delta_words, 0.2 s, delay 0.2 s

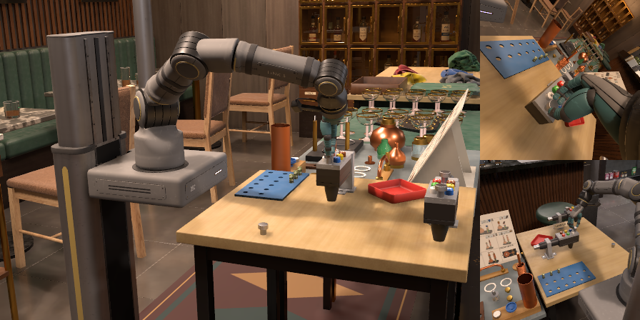R 203 346 1383, 0 100 0, 24 0 97, 16, tips 13 25 105, 20 54 105, 6 53 105. Base. Camera 488, -1 25 97, 100 3 0

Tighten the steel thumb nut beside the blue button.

R down 4 away 1 cw 22 close 14t500507498i500498500m499496499 B500500500
